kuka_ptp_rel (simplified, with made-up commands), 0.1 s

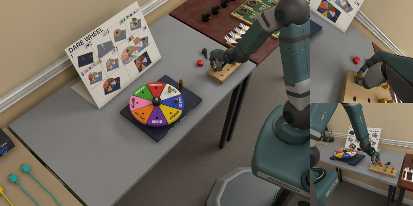R joints 36 26 133 -21 0, 452 -270 45, 7 -5 -100, 80 -59 9, 0, tips 15 36 124, 17 59 125, 6 43 71. Torso joints 566. Base. Camera 158 861 1224, 29 -55 -78, -88 -47 -1

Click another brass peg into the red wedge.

PTP_REL {A1 -0.06, A2 -1.63, A3 0.07, A4 1.55, A5 0.05}
